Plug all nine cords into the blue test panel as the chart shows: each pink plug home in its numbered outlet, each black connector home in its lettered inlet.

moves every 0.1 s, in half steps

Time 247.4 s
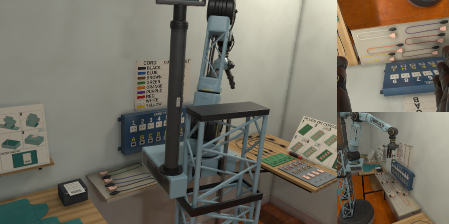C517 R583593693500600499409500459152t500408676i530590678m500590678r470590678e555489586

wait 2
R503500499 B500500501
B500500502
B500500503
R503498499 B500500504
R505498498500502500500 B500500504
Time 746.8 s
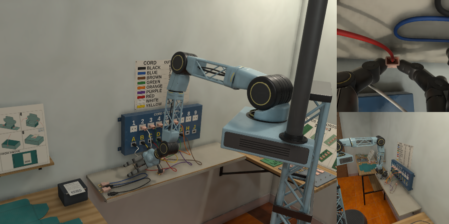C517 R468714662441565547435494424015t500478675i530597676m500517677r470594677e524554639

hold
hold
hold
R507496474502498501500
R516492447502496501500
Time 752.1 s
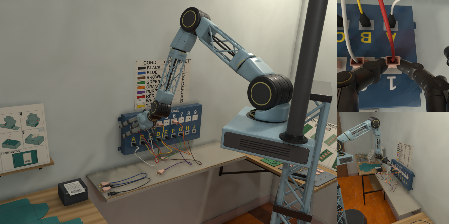C517 R462657665452565559419495441014t500480675i530594677m500517677r470594677e532502624

R490502515
R489502517
R487504520
hold
R491502513
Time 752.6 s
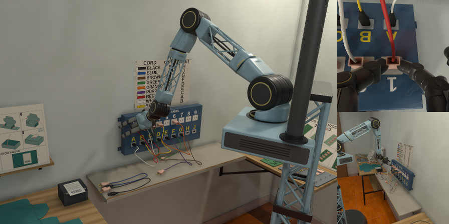C517 R461657666452565559419495441014t500480674i530594677m500517677r470594677e532502624

R492500510
R494500506
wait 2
Rt500510496m500483493
Rt500501500m500499500
Rt500499500m500501500
hold
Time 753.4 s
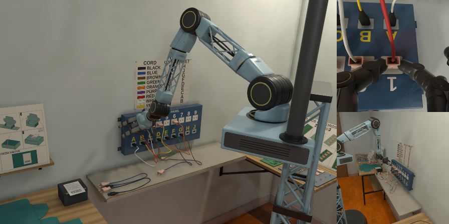C517 R461657666452565559419495441017t500479675i530594677m500519677r470594677e532502624

Rt500499500
Rt500499500m500501500
Rt500497500m500502500
hold
Rm500502500
hold
Rt500499500
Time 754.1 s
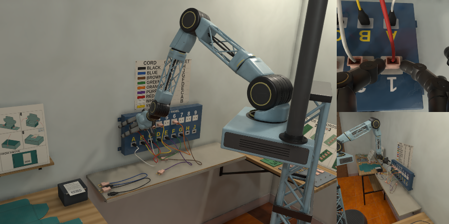C517 R461657667452565559419495441024t500475675i530594677m500522677r470594677e532502624

hold
R499498502496500498500
R502498501490498490500m500499500
R503498499484494484500i500530481r500530481e511472488
R504498497480494482500t500503499i500525485m500493498r500525485
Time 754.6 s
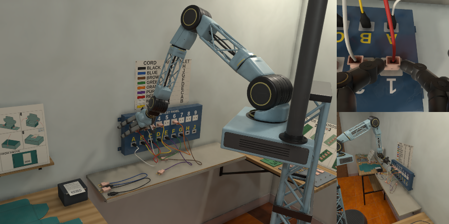C517 R461657667456573553421496439024t500474675i530609670m500522677r470608670e533499623

R503498499480496482500t500506499i500512493m500489497r500512492
R501498498483496486500t500499501i500507494m500503501r500510491
R502496496487496491500i500509492m500505502r500508493
Rt500496502i500514488m500508502r500509493
Rt500498501m500504501r500504497
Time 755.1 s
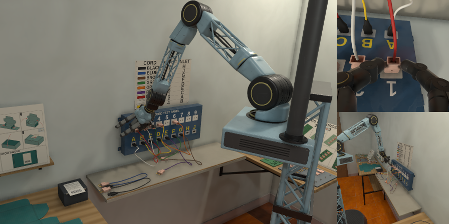C517 R462657666462582543422496437027t500474676i530622660m500525678r470624657e532494618

Ri500505496m500501500
Rt500503500m500495500
Rt500505500m500494500
Rt500505500m500494500
Rt500505500m500494500
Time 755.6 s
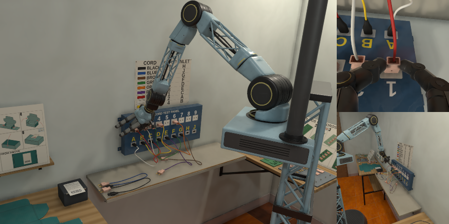C517 R462657666462582543422496437019t500478676i530625657m500520679r470625657e532494618

Rt500505500m500499500
R500500500t500504498i500499501m500493497r500499501
Rt500512495i500496504m500480491r500494505
Rt500519491i500493506m500468484r500493506
Rt500521490i500492507m500466483r500493506
Rt500521490i500490508r500492506
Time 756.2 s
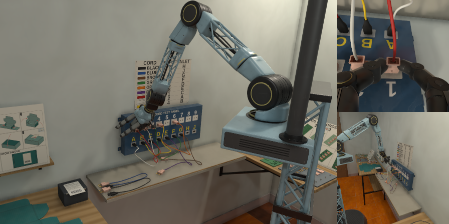C517 R462657666462582543422496438014t500480675i530618663m500518678r470619662e532494618

Rt500521491i500492506r500492506
Rr500492506
Ri500495503r500492505
Rr500492505
R500500500
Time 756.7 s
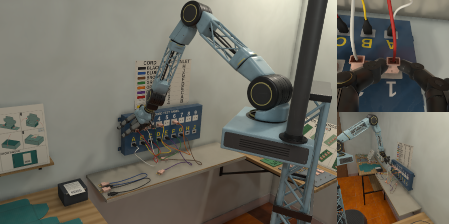C517 R462657666462582543422496438014t500480675i530608670m500518678r470606671e532494618

R498500504i500496503r500493504
R494498506i500494503r500494503
R492498510
R491498511i500499500r500496502
R490500515i500497501r500496502
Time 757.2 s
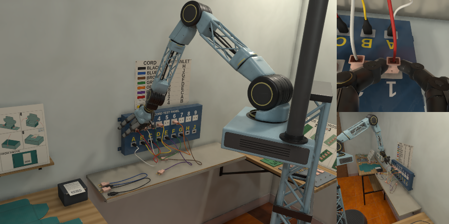C517 R462657666462582542422496438014t500481675i530603673m500518677r470599675e532494617

Ri500495502
R490498515
R491498513i500495502
R493498508
R494498506
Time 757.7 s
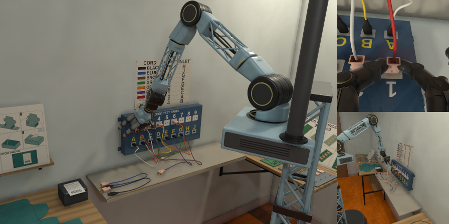C517 R462657666462582542422496438014t500481675i530596676m500518677r470596676e532494617

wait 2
R497498505t500511496m500482493
R498498504t500501500m500499500
Rt500499500m500501500
hold
Rt500499500
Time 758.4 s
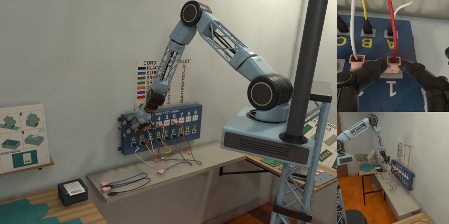C517 R462657667462582543422496438018t500479675i530596676m500520678r470596676e532494617

R500496500m500500499
R504478493t500495500i500502499m500504500r500502499
R511456483t500491500i500514492m500508500r500515492e515462476
R528446461i500517491r500517490e526448469
R544450445t500495500i500516490m500504500r500516490e535444469
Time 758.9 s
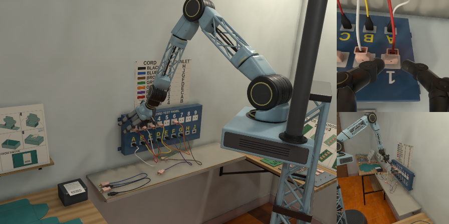C517 R464649662462582543422496437031t500472675i530606670m500526678r470607671e535487613

R568462451500496500500i500514490r500512491e555450492
R587474471502492501500i500513490r500512490e573460517
R598486500502486501500i500509494r500510492e577472531
R598494522502484501500i500506496e573482533
R595498530502484501500i500502498e570488534
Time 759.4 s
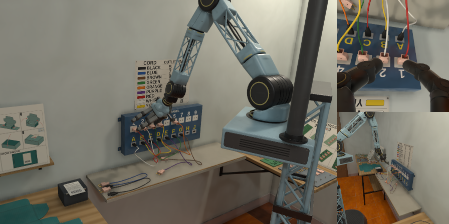C517 R487643657457581541428497431034t500470675i530624658m500528678r470624658e553477616

R597500531501482503500i500501499e568490531
R596500533503482504500i500501499e566492530
R593500533503482504500i500504496e564496529
R591502534502482501500e561498527
R587504537502482501500e556502527
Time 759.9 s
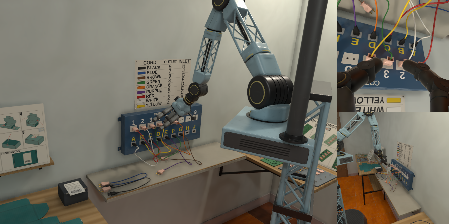C517 R512643665449579534441497420034t500470675i530622659m500528678r470624657e570475623

R583506539501482503500t500498500i500503497m500502500e552508526
R580508542501480503500t500495500i500503497m500505500e545512527
R576510544502478501500m500505500e551516533
R579512548502478501500e567522540
R584514551503476504500i500503497
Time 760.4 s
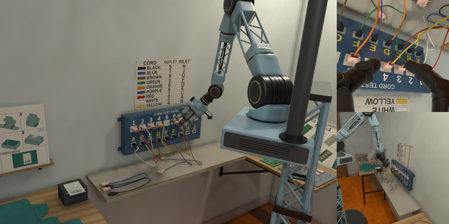C517 R533645676442578525457497410043t500466675i530621660m500532678r470624657e585479632

R589514554503474504500
R592516558503474504500
R592516558502474501500i500503497
R592516558502472501500
R590520557503472504500
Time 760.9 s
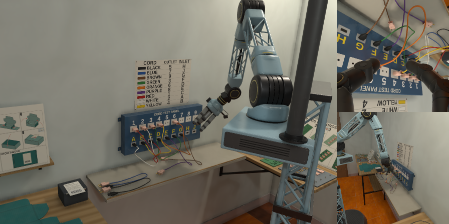C517 R558649691436576512481499402044t500465675i530619662m500533678r470624657e602488641

R587536553503472504500i500503497
R572556547502472501500
R543580533502474501500i500503497
R517596519502478501500i500507494
R495604504502484501500e509596546
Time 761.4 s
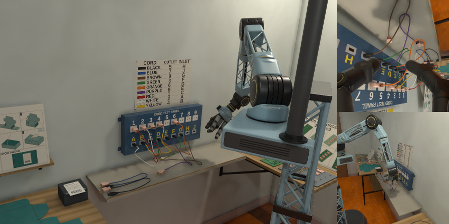C517 R573666701433574495506499400044t500465675i530618663m500533678r470624657e607510655

R481604497503488499500e501592539
R475602491501490498500e492590535
R469592490501490498500
R463574489
R458554488500498500500
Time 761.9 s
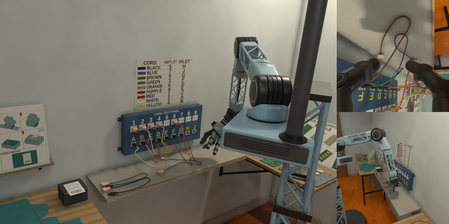C517 R567692699434574489517500401044t500465675i530625657m500533678r470624657e605532664

R458540486
R459534487
R463528489
R471520491
R483510493
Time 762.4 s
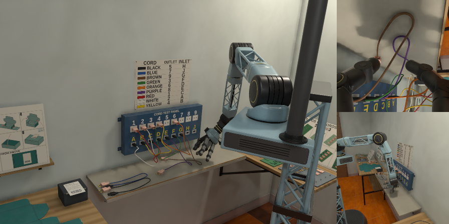C517 R557701696434574488517499401044t500465675i530625657m500533678r470624657e600540666

hold
hold
R491510500
R481522497
R475526495
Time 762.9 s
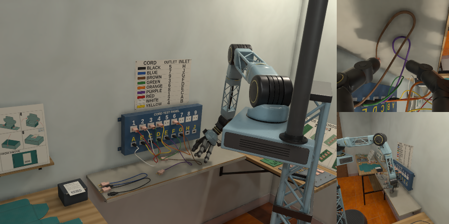C517 R554703695434574488517499401044t500465675i530625657m500533678r470624657e599542666

R477524496t500501500m500498500e498520504
R480524496t500504500m500495500
R480524496
R478524495t500504500m500495500
R481520494t500501500m500497499
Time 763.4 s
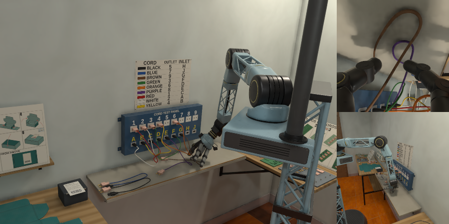C517 R548710694434574488517499401036t500469675i530625657m500528678r470624657e597548667

R489510499t500508498i500497502m500487496r500498502
Rt500502500i500500499m500499500r500500499
R500500500t500505499i500499500m500493499r500499500
Rt500509498i500494505m500487497r500496503
Rt500500501i500502499m500500501r500503497
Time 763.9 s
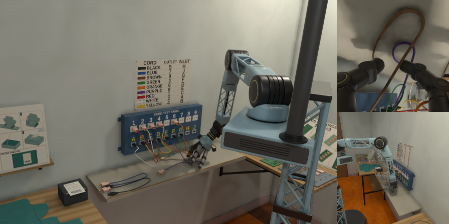C517 R546712694434574488517499401021t500474674i530622658m500518676r470619662e596549667

Rt500502501m500500502
Rt500501502m500501503r500508493
Ri500501499m500498501
Rt500504500m500496500
Rt500504500m500495500
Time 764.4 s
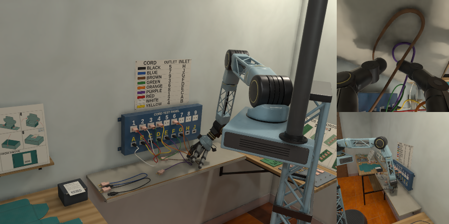C517 R546712694434574488517500401015t500478676i530625657m500516678r470622660e596549667

Rt500505500
Rm500496500
Rt500504500m500495500
Rt500504500m500495500
Rt500504500m500495500
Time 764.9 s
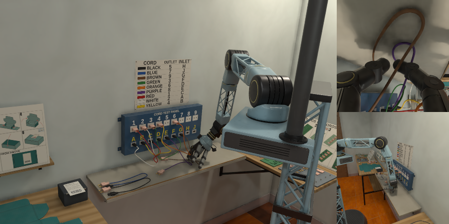C517 R546712694434574488517500401003t500483676i530625657m500509678r470622660e596549667

Rt500504500m500497500
Rt500504500
Rt500505500
Rt500505500
Rt500505498i500499501m500491496r500502498
Rt500503498i500494505m500494497r500498502
Ri500493506r500497503
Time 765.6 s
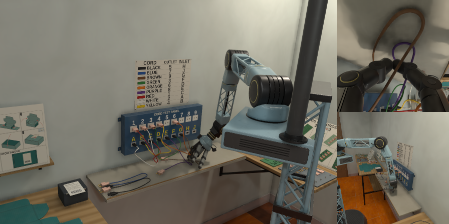C517 R546712694434574488517500401000t500488676i530624658m500507678r470621660e596549667

Ri500493506r500497503
Rt500503499i500494505m500495498
Rr500498501
Rt500502499i500498501r500499501
hold
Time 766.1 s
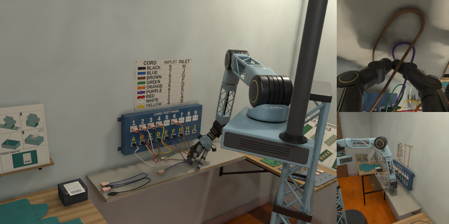C517 R547712694434574488517500401000t500488676i530615665m500507678r470614666e596549667

Ri500499500
R503500499i500496502m500496498
R512498491i500496503
R524496481
R530494475
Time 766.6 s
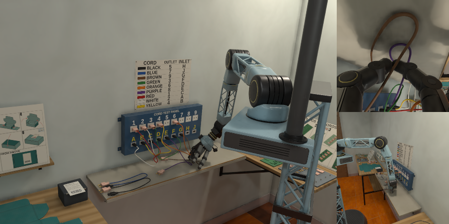C517 R549711692434574488517500401000t500487676i530611667m500507678r470616664e598548667

R531494476m500494498
R531494476t500510496m500483493
R530494478t500518491i500497501m500471484r500499501
R532492479t500523489i500495503m500466480r500496503
R535490483t500522489i500492505r500494504
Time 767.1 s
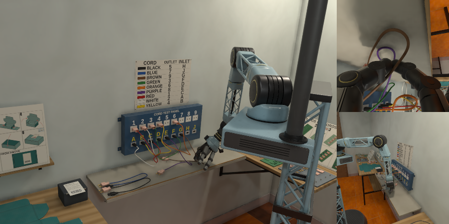C517 R558710686434574489517500401000t500488675i530608669m500505677r470615665e604545667

R536488485i500492505r500494504e529488498
R535488487i500492505r500495503
R532488488r500494504
R527490488i500496502r500493504
R516494493i500498500
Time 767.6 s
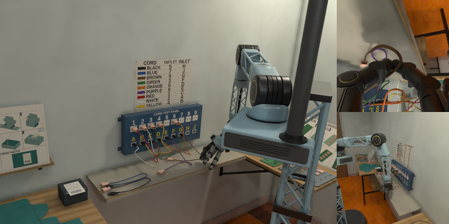C517 R566706682434574488517500401000t500489675i530599675m500505678r470606671e610541666

Ri500499500
Ri500498500r500496502
R500500500i500497501r500496502
Rr500496502
R504498502r500497501
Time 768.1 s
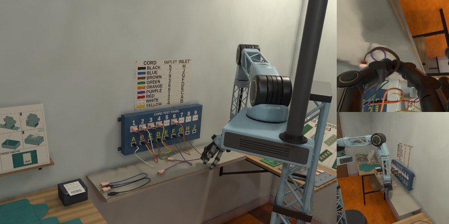C517 R567706682434574488517499401000t500489675i530595676m500505678r470599675e611541666

R516488513r500497501
R529476525r500497501
R537468532r500497501
R537468532
R534466533
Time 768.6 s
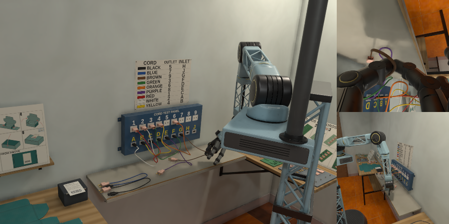C517 R575700689434574488517499401000t500489675i530594676m500505678r470595676e612537665

R531462535
R525458537
R522456535e507474492
R516454536
R518454537
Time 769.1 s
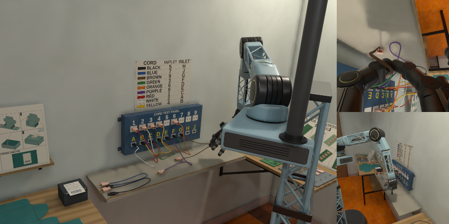C517 R581689698434574488517500401000t500489675i530594676m500505678r470594676e613530663

R515456536
R514456537
R510456535
R507458533
R501462530
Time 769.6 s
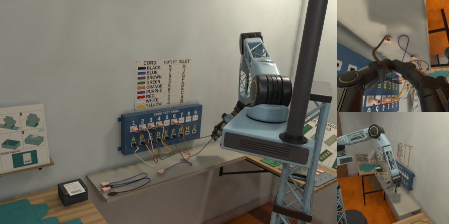C517 R585677708434574488517499401000t500489675i530594676m500505678r470594676e611525661

R498464529502500501500
R495466529
R493466528
R493466528
R496468528
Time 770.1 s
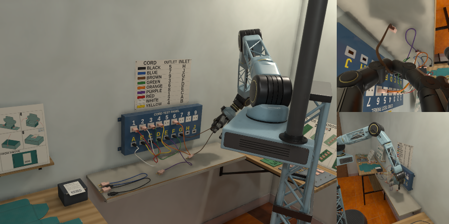C517 R583668716434574489517500401000t500489675i530594676m500505678r470594676e609521660

R497470526
R496472523e499492497
R497482514e504494497
hold
hold
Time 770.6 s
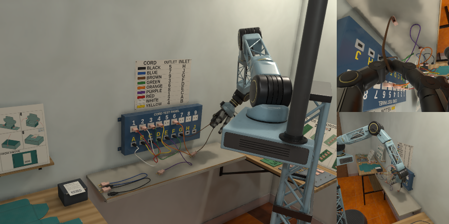C517 R583662721434574489517500401000t500489675i530594676m500505678r470594676e608520659

hold
hold
hold
hold
R494484494
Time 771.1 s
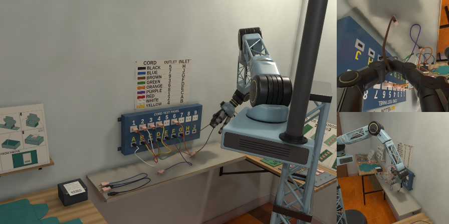C517 R583662721434574489517500401000t500489675i530594676m500505678r470594676e609520659

R485468490
R483460486
R485466482
R491488475
R496512461
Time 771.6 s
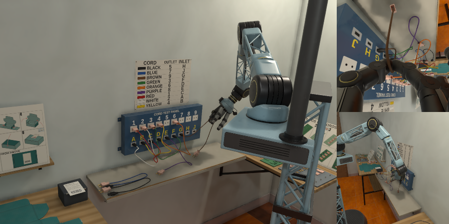C517 R579655717434574489517501401000t500489675i530594676m500505678r470594676e606511656

R501528453
R504534452
R505538455
R504540456e513510505
R503540458e515512506
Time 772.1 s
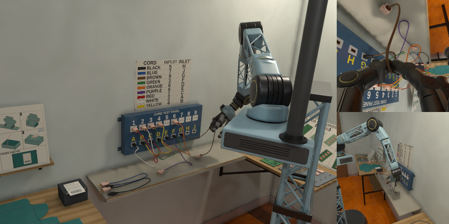C517 R580664704434574489517501401000t500489675i530594676m500505678r470594676e608512656

R502542460e512516507
R499544465e507520508
R494544469e503526511
R491544475e503526511
R492546477e503528511
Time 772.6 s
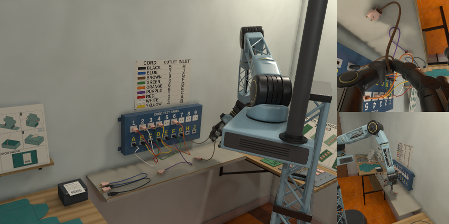C517 R579676695434574489517500401000t500489675i530594676m500505678r470594676e611518659

R492546482e503530511
R491546479e503532511
R491546479e503530511
R491546479e503532511
R491546479e506532510
